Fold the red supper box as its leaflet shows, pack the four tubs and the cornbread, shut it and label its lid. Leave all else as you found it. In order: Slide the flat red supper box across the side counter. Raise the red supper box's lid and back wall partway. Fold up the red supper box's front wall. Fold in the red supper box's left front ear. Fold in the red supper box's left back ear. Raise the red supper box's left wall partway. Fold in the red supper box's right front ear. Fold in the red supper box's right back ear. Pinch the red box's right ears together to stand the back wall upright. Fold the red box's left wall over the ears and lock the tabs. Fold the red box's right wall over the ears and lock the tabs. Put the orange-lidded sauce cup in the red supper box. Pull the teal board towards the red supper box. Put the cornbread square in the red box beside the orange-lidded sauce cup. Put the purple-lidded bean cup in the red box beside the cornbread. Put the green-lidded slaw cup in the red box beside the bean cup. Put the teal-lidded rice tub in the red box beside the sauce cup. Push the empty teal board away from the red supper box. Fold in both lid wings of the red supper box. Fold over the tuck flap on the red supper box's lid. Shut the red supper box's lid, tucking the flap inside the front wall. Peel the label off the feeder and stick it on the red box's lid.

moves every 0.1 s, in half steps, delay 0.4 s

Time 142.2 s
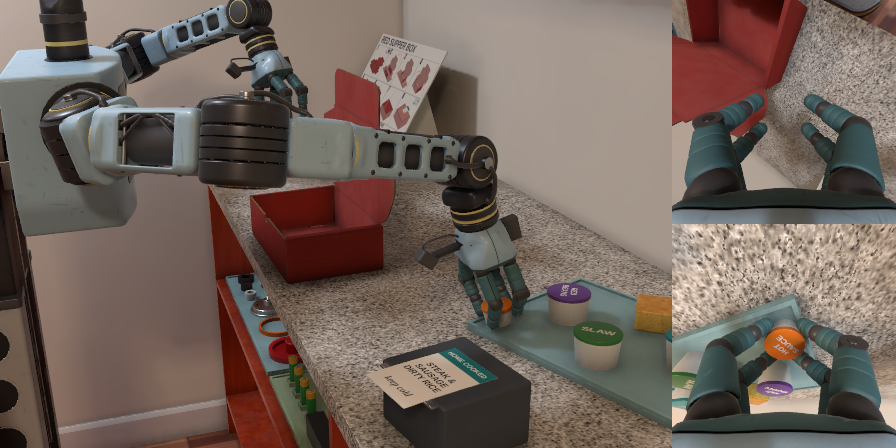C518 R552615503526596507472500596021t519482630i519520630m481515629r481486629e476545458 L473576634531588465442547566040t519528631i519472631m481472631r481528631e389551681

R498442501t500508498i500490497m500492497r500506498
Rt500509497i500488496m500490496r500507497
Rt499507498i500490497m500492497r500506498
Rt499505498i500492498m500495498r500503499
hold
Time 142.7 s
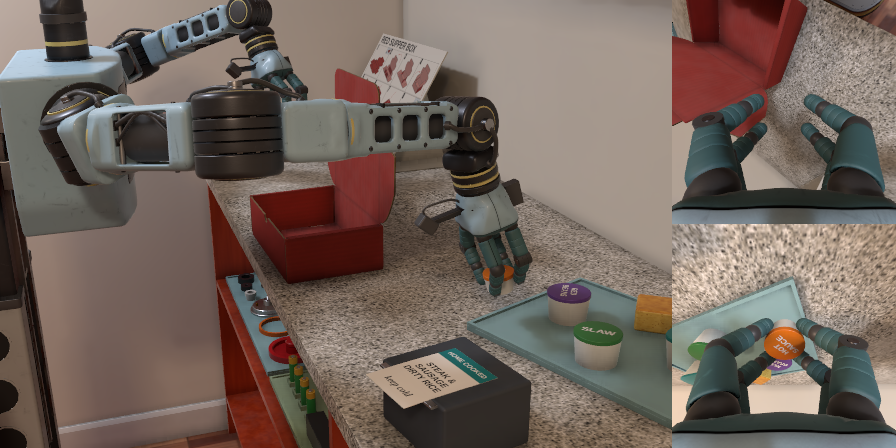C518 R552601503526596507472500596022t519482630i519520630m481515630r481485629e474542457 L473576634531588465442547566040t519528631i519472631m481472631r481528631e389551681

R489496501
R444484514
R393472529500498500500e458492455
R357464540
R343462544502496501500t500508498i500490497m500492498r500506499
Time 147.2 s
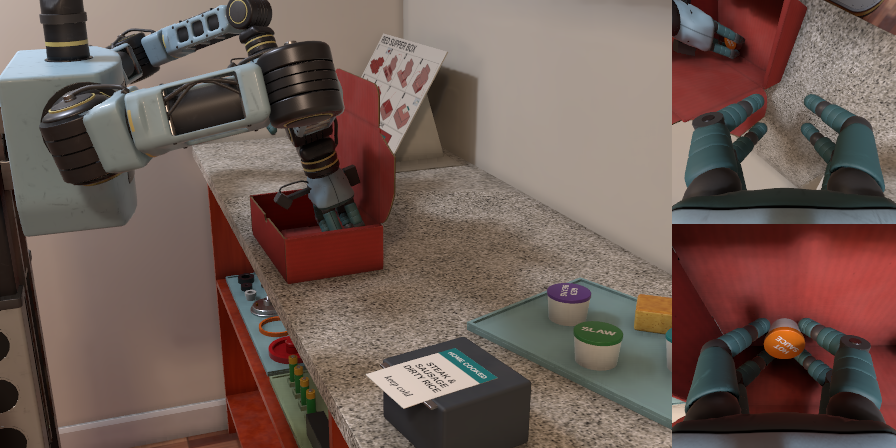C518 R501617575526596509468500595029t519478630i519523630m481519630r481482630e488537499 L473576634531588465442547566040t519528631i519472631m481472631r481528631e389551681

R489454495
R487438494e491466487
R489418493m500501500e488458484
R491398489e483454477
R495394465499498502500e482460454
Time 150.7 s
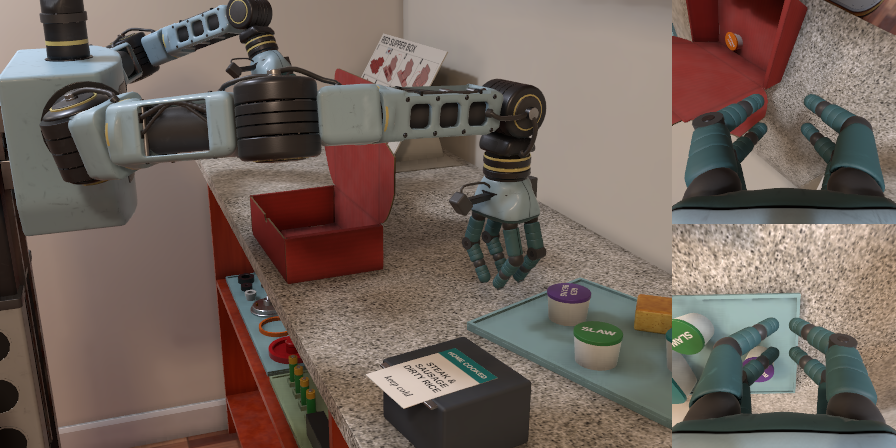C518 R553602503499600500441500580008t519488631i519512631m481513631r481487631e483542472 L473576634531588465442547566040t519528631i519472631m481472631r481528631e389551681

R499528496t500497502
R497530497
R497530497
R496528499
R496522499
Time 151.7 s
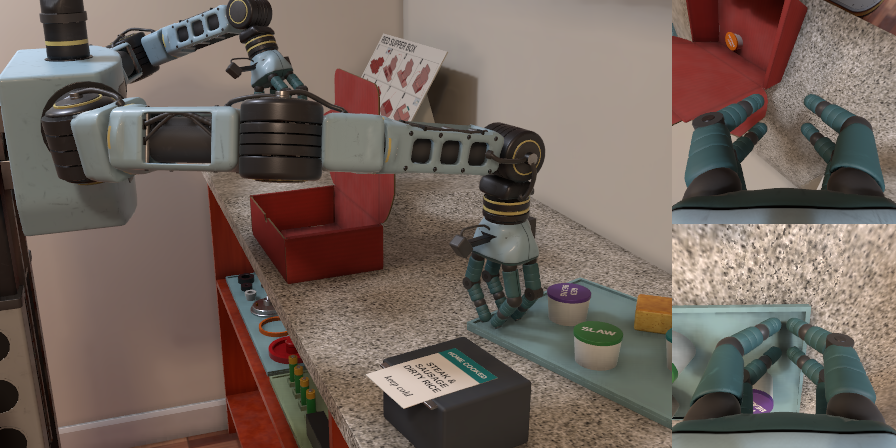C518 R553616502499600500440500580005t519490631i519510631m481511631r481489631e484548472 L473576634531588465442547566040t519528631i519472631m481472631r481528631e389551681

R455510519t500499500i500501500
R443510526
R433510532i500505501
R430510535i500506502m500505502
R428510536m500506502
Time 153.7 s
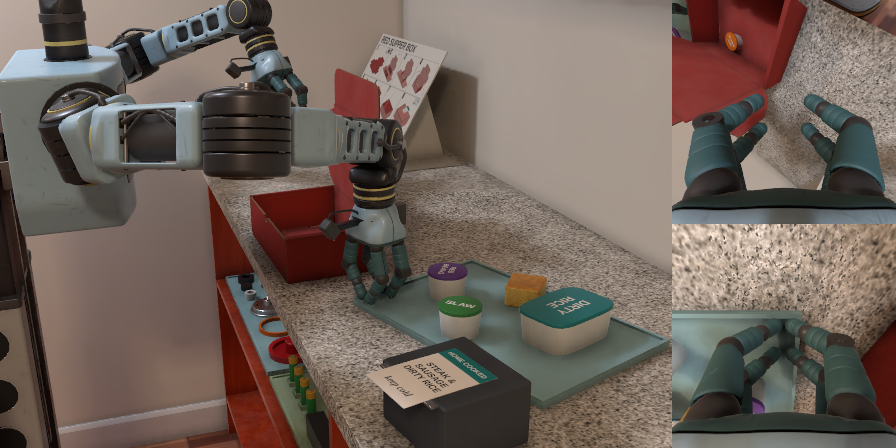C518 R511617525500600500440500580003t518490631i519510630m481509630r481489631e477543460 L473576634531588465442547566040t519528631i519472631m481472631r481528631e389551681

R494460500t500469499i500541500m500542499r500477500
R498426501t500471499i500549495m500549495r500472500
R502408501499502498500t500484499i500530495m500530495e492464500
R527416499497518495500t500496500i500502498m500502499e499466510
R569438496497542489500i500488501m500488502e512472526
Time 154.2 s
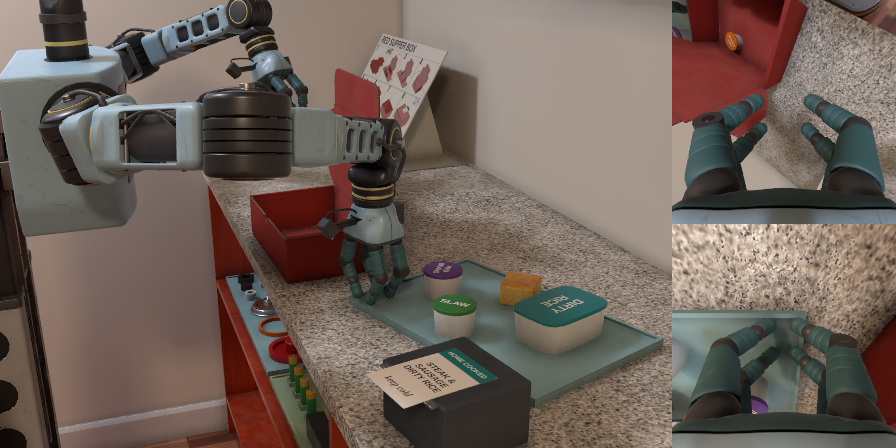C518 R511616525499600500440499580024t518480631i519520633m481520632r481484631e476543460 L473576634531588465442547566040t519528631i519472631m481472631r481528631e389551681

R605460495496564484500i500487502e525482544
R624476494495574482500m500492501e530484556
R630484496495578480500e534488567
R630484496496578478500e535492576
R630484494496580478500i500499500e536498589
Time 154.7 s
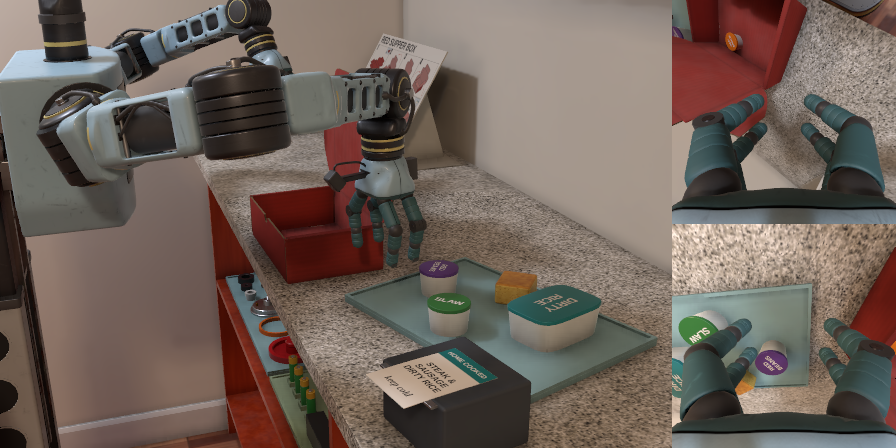C518 R518599525503600499454503589072t518459631i519547630m481547630r481460631e476537460 L473576634532588465442547566040t519528631i519472631m481472631r481528631e389551681

R630484494494580476500e536506603
R607488496495564480500e528512595
R561492498497538487500
hold
hold
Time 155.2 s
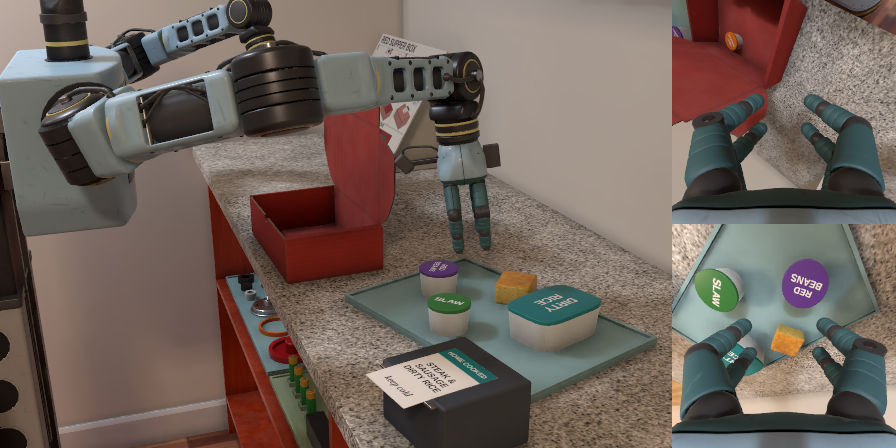C518 R548595524513599489514509599067t518459631i519542631m481542631r481459631e483535476 L473576634531588465442547566040t519528631i519472631m481472631r481528631e389551681

R499500498499500496500
hold
hold
R501536502
R501568502500502500500
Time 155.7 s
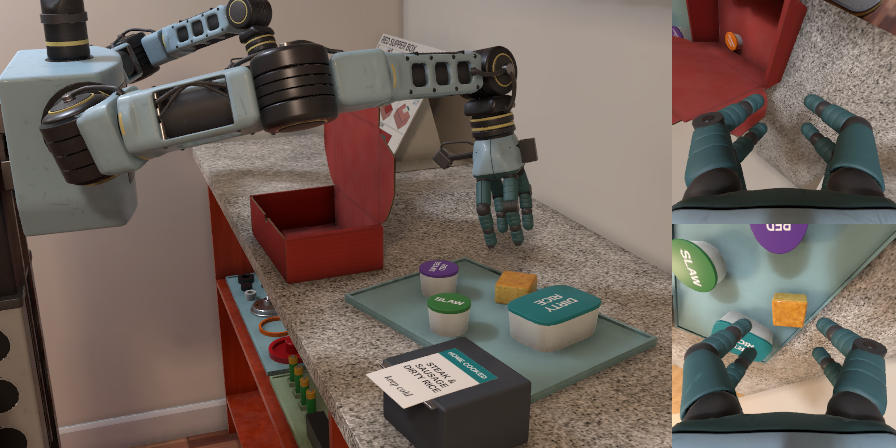C518 R559594524517597484536509593066t518459631i519541631m481542631r481459631e487536488 L473576634531588465442547566040t519528631i519472631m481472631r481528631e389551681

R503586503
R506580502
R505568497
R506552493
R502532492
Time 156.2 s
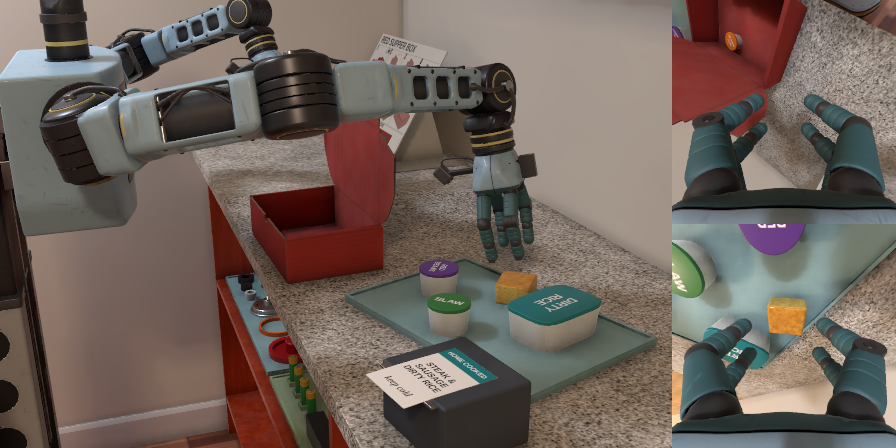C518 R560602524517597483537509592066t518459631i519541631m481542631r481459631e488539488 L473576634531588465442547566040t519528631i519472631m481472631r481528631e389551681

hold
hold
hold
hold
hold
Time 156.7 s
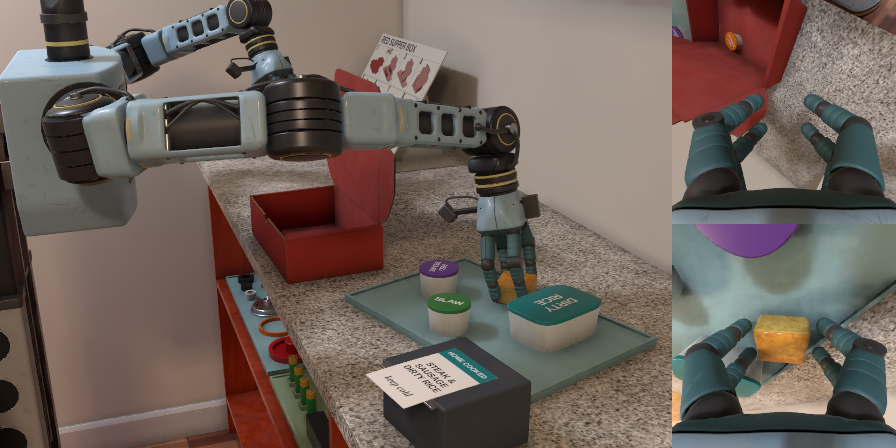C518 R561614524517597483537509592066t518459631i519541631m481542631r481459631e489546491 L473576634531588465442547566040t519528631i519472631m481472631r481528631e389551681

R498498499
Re500494508
R498498501
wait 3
Rt500505500i500495500m500494500r500505500
hold
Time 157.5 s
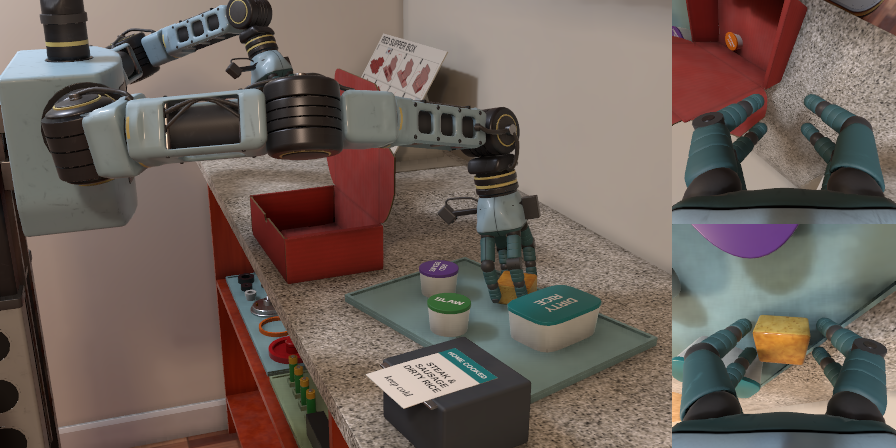C518 R561614524518597484537509592066t518459631i519541631m481542631r481459631e489545491 L473576634531588465442547566040t519528631i519472631m481472631r481528631e389551681

Rt500505500i500495500r500505500
Rt500505500i500495500m500495500r500505500
Rt500505500i500495500m500495500r500505500
Rt500505500i500495500m500495500r500505500
Rt500501500i500498500m500499500r500502500
Rt500505499i500492499m500492499r500508499
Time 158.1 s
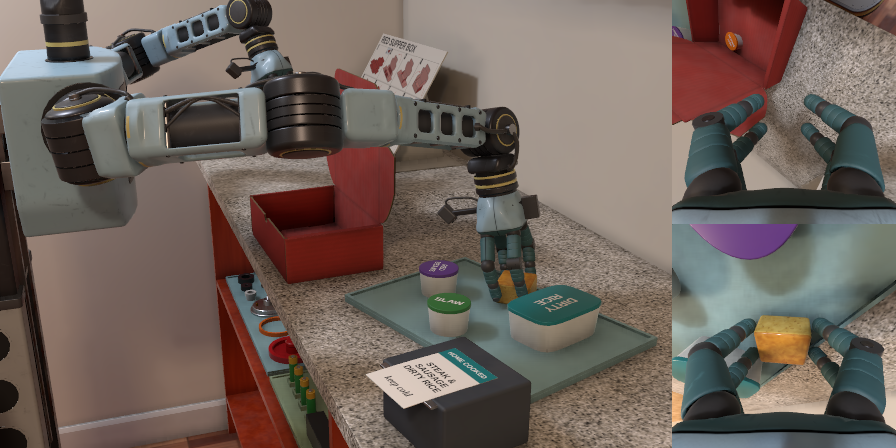C518 R561614524517597483537509592056t518464631i519537631m481536631r481464631e489545491 L473576634531588465442547566040t519528631i519472631m481472631r481528631e389551681

Rt500509499i500485498m500485498r500514498
Rt500511498i500481497m500482497r500518497
R499496498
R499488498
R497476497
R496456499
R498438499
R498422499
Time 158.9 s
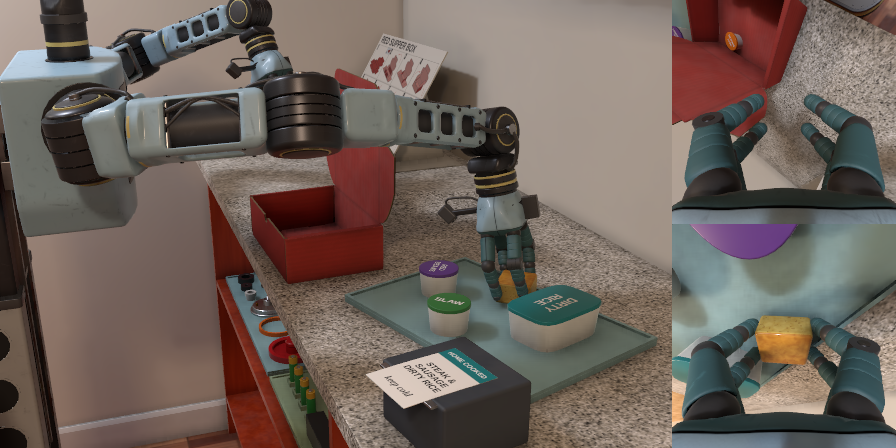C518 R561614524517597483537509592050t518468631i519534631m481533631r481467631e489545491 L473576634531588465442547566040t519528631i519472631m481472631r481528631e389551681

R499418498
R499442498
hold
R498492499
hold
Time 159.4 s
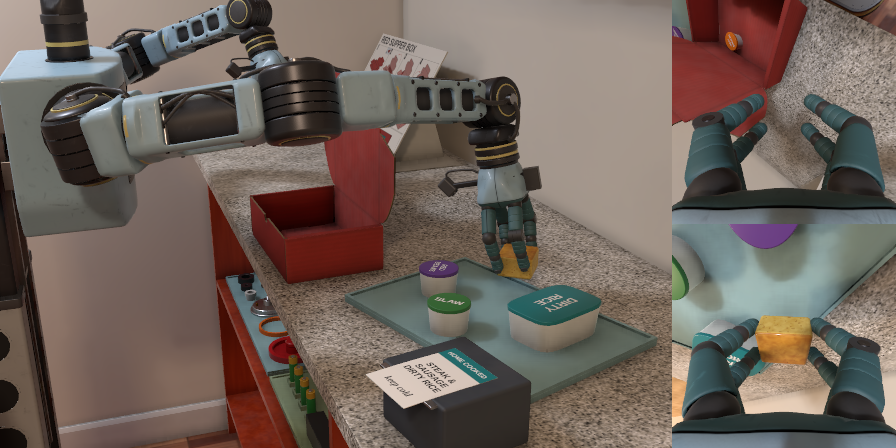C518 R561602524518597484537509592050t518468631i519534631m481533631r481467631e488541490 L473576634531588465442547566040t519528631i519472631m481472631r481528631e389551681

hold
R444488493500490500500e484476446
R391478489500478500500e464462395
R351470484500468500500e450462372
R341470482501466502500e446476386
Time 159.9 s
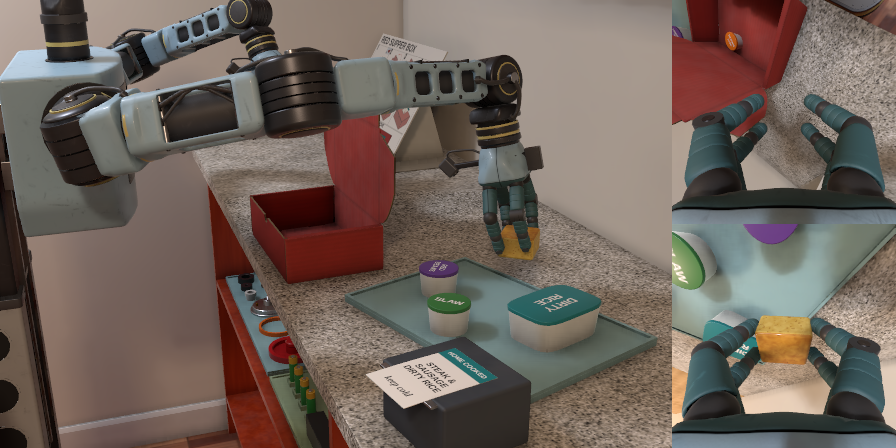C518 R561597524517597484537509592050t518468631i519534631m481533631r481467631e488538490 L473576634531588465442547566040t519528631i519472631m481472631r481528631e389551681

R343470484501466502500e444490400
R346472487501466504500e443496412
R348472494499466504500
R350474505499466504500
R367480539499468504500
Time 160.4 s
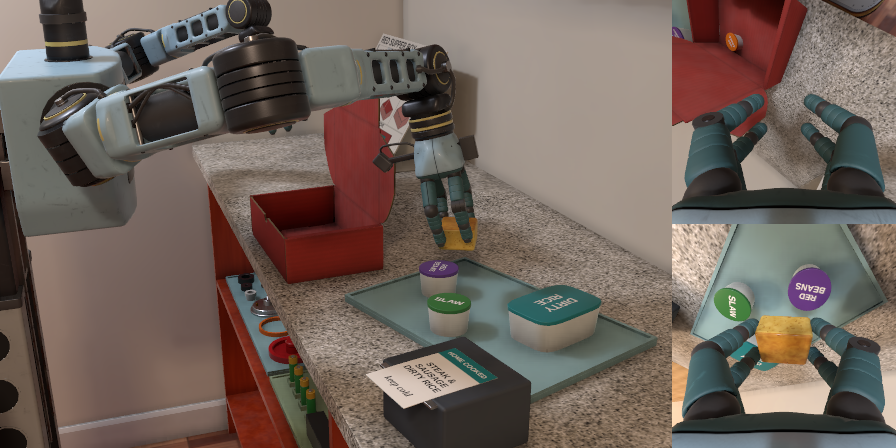C518 R536592522522597487519509598050t518468631i519534631m481533631r481467631e480532470 L473576633532588465442547566040t519528631i519472631m481472631r481528631e389551681

R392488578499470504500e517470536
R429498617499474504500e547454587
R457506642499478504500e557452619
R473510652501482504500e556464637
R477512653501482502500e547478646
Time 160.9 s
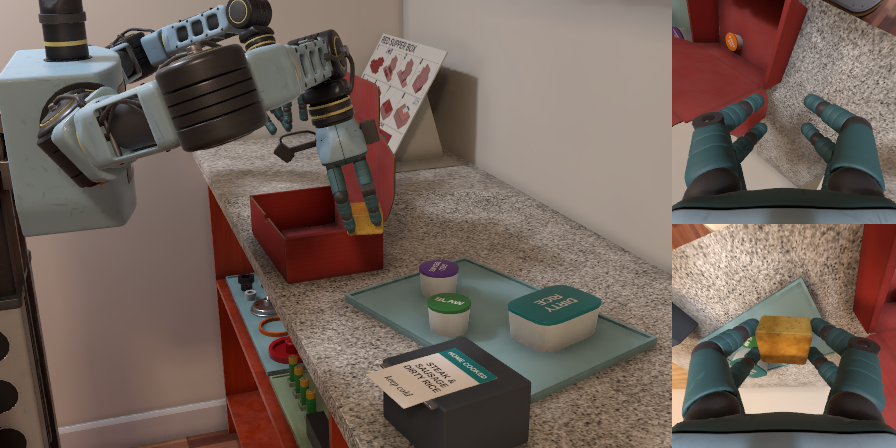C518 R504586525525597493493509599050t518468631i519534631m481533631r481467631e469532455 L473576633531588465442547566040t519528631i519472631m481472631r481528631e389551681

R479512654504482501500e535488646
R479514652504482501500e525500646
R482520651504484501500e513512642
R484532641504484501500e505522634
R492552606504488499500
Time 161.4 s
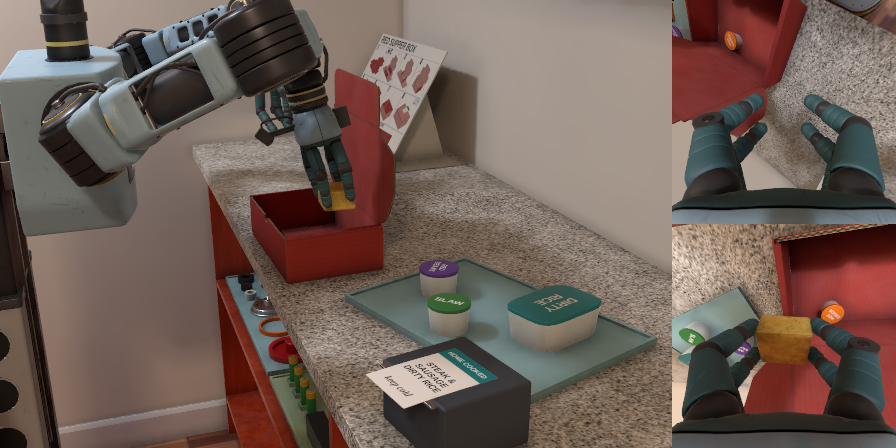C518 R496588557524597495477510597050t518468631i519534631m481533631r481467631e480523480 L473576634531588465442547566040t519528631i519472631m481472631r481528631e389551681

R499570564
R505584528
R508586510502498499500
R505576504
R504560501
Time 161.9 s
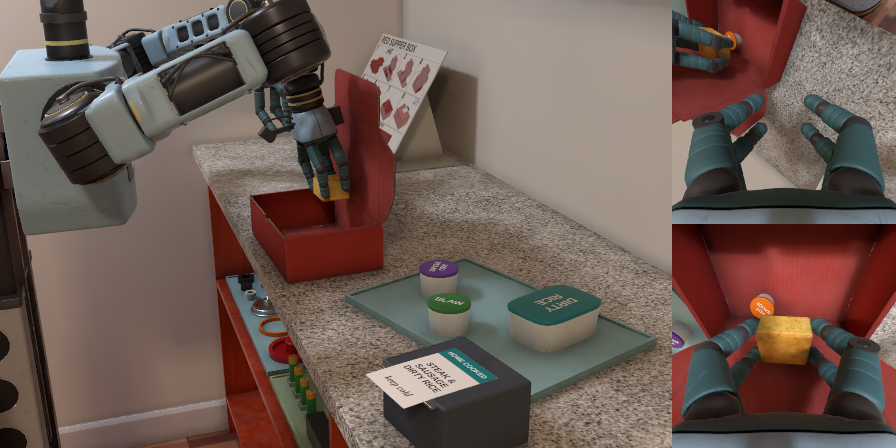C518 R494595587523597498467510594050t518468631i519534631m481533631r481467631e483525511 L473576634531588465442547566040t519528631i519472631m481472631r481528631e389551681

R500544500e502518509
R499530498
R497518497
hold
hold
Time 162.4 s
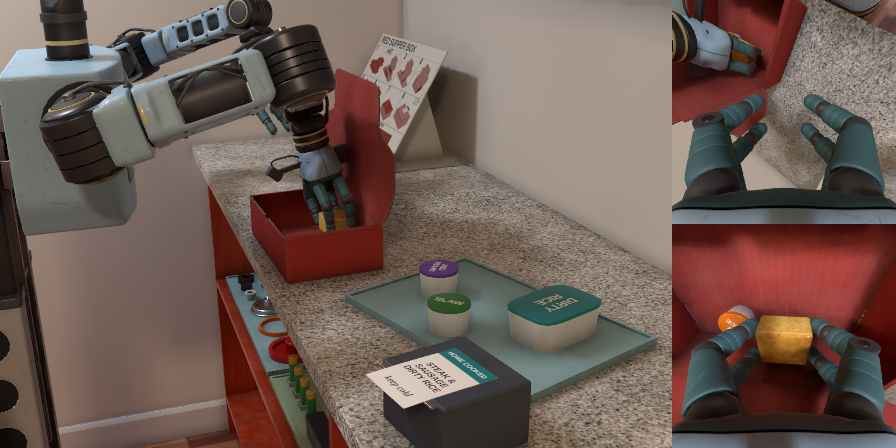C518 R495612590524597499466509594050t518468631i519534631m481533631r481467631e485534517 L473576634531588465442547566040t519528631i519472631m481472631r481528631e389551681

hold
Rt500508499i500487498m500487498r500513498
Rt500503500i500496500m500496500r500504500
Rt500499500i500501500m500501500r500499500
Rt500497500i500503500m500503500r500497500
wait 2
R499496498i500499500
R495480496i500499500
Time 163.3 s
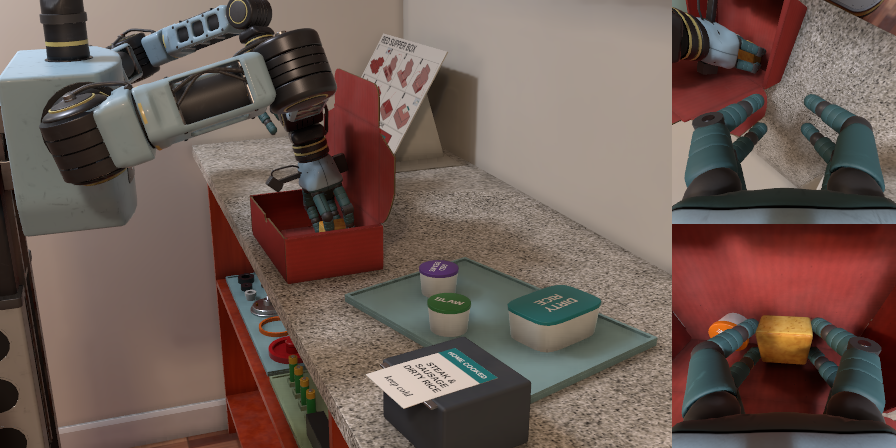C518 R495615590524597499466509594053t518466631i519536631m481535631r481465631e485536518 L473576634531588465442547566040t519528631i519472631m481472631r481528631e389551681

R490460497
R488436497
R489416493t500499500
R490396483500498500500e489450472
R495386465500494500500e490446454
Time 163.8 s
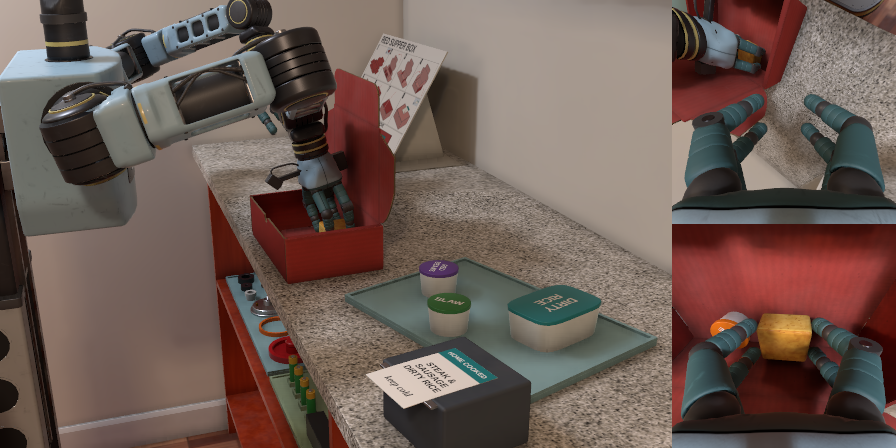C518 R495613590524597499466509594056t518465631i519536631m481536631r481464631e485535518 L473576634531588465442547566040t519528631i519472631m481472631r481528631e389551681

R500406423499484502500e495456412
R508438378499474504500e499476367
R513468346497468503500
R514482334497466503500
R513490331497464503500
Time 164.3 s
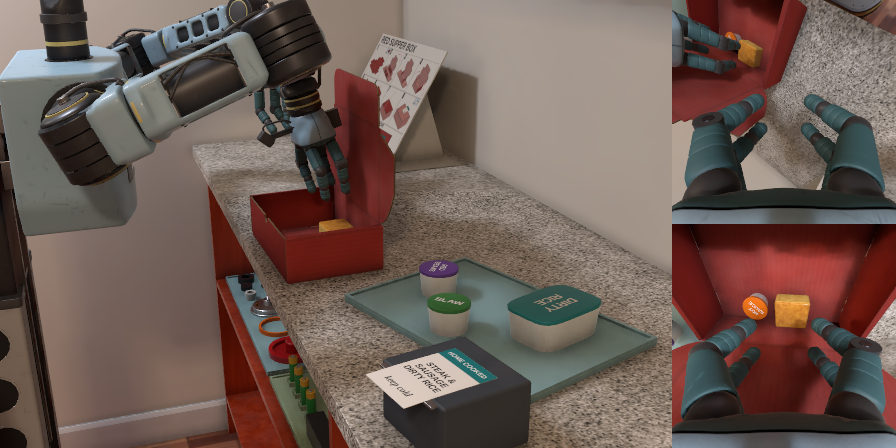C518 R493593586524597501464508593056t518464631i519536631m481536631r481464631e484526512 L473576634531588465442547566040t519528631i519472631m481472631r481528631e389551681

R514494334497462503500e445544330
R522496336495456503500e427554341
R536498346495448503500e420558366
R564506380493430504500
R589512423491416504500
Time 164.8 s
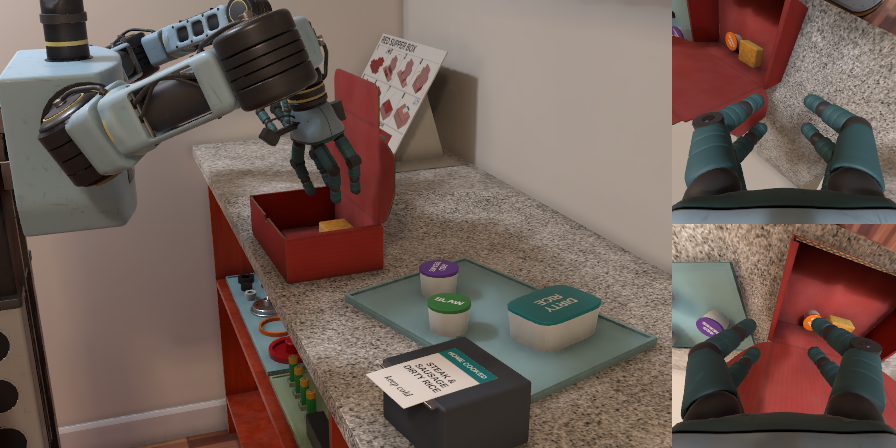C518 R496586552521597507441507580056t518464631i519536631m481536631r481464631e480526476 L473576634532588465442547566040t519528631i519472631m481472631r481528631e389551681

R613520466491406504500
R623522496491402502500
R625524513492400500500
R618522516494406498500e561496581
R580516511497436497500
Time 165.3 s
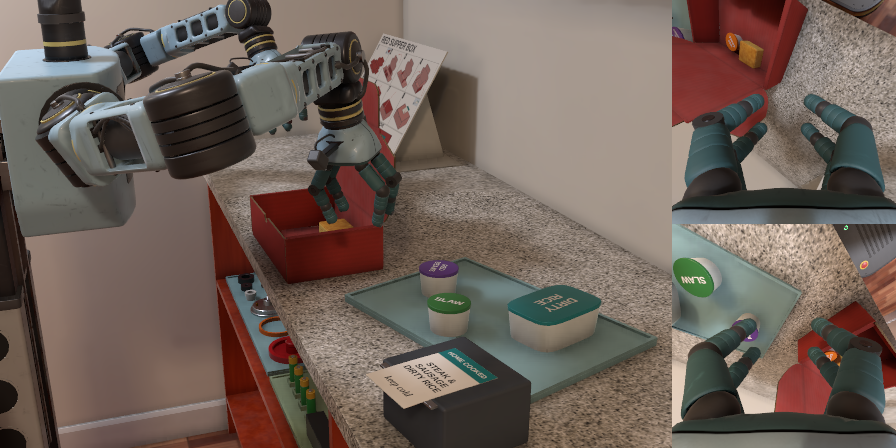C518 R509587525513598513409507540056t518464631i519536631m481536631r481464631e467537450 L473576633532588465442547566040t519528631i519472631m481472631r481528631e389551681

R538506506499468498500
hold
R499500498
hold
R500506500t500497500i500503500m500503500r500497500
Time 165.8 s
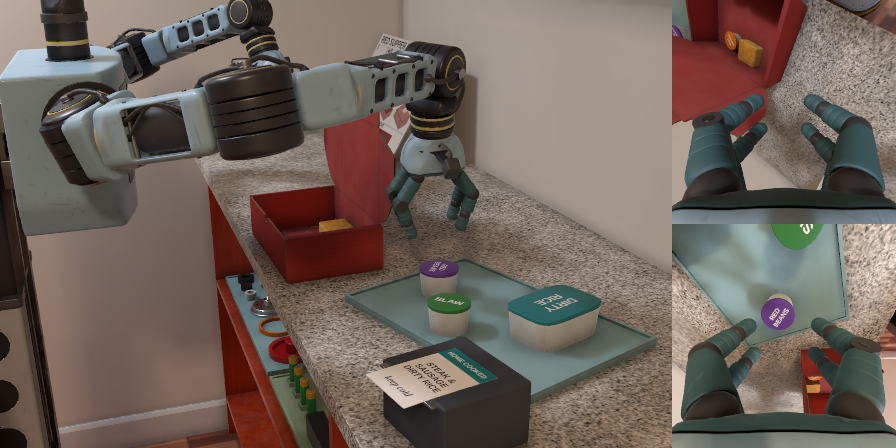C518 R533591527502599514403505476056t518464631i519536631m481536631r481464631e478538464 L473576634531588465442547566040t519528631i519472631m481472631r481528631e389551681

R501536502
R503568505t500497500m500503500
R503586505
R502582507
R500570506501500498500
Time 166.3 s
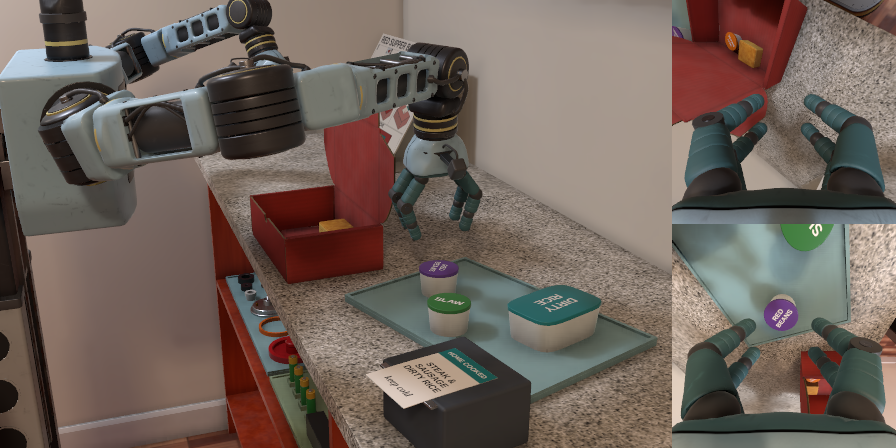C518 R533592527503599514404506474059t518462631i519537631m481537631r481463631e479538465 L473576634531588465442547566040t519528631i519472631m481472631r481528631e389551681

R498554506e506514508
R497534503
hold
R498502499
hold
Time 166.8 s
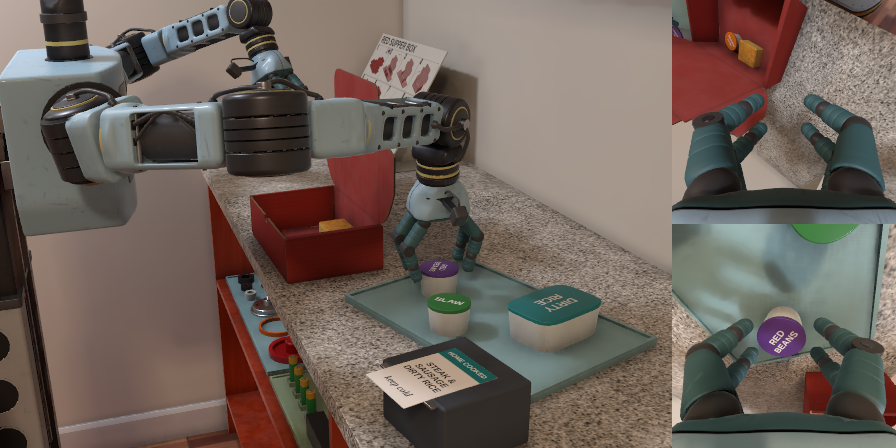C518 R534609529502599513404506474062t518460631i519539631m481539631r481461631e481544466 L473576634531588465442547566040t519528631i519472631m481472631r481528631e389551681

hold
Rt500505500i500495500m500495500r500505500
hold
Rt500505500m500495500
Rt500505500i500495500m500495500r500505500
Rt500505500i500495500m500495500r500505500
Rt500505500i500495500m500495500r500505500
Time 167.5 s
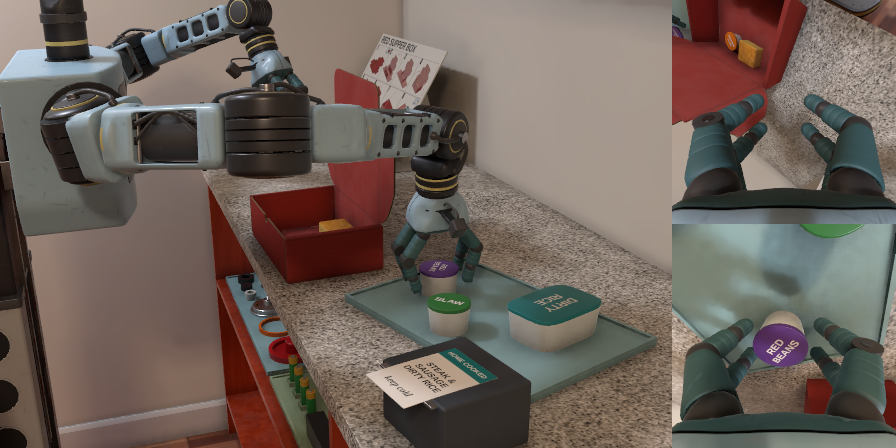C518 R534612529503599513404506474061t518461631i519538631m481539631r481462631e481545467 L473576634531588465442547566040t519528631i519472631m481472631r481528631e389551681

Rt500505500i500495500m500495500r500505500
Rt500505500i500495500m500495500r500506500
Rt501500500i500494500m500500499r500500499
Rt500502500i500495499m500495499r500505499
Rt500507498i500489497m500488497r500512497
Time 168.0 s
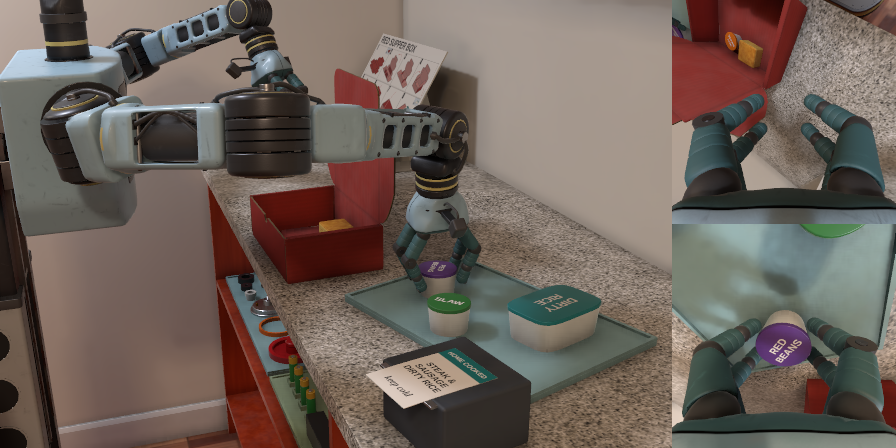C518 R534612529503599513404506474045t518470631i519531631m481531631r481468631e481545467 L473576634531588465442547566040t519528631i519472631m481472631r481528631e389551681

Rt500512497i500484495m500483496r500519495
R498494499i500484495m500483496
R498484499
R498466499m500483496
R498446499
R498428499
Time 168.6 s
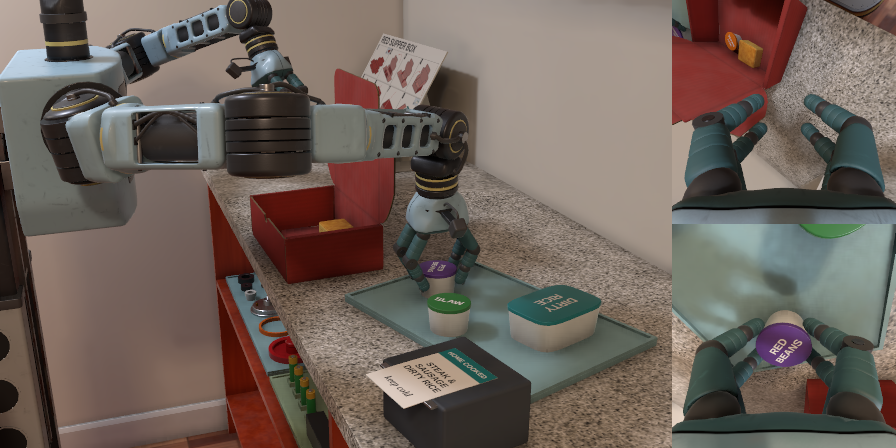C518 R534612529503599513404506474038t519473631i519527631m481529631r481471631e481545467 L473576634531588465442547566040t519528631i519472631m481472631r481528631e389551681

R498416499
R498428499e498474506
R498456499
hold
hold
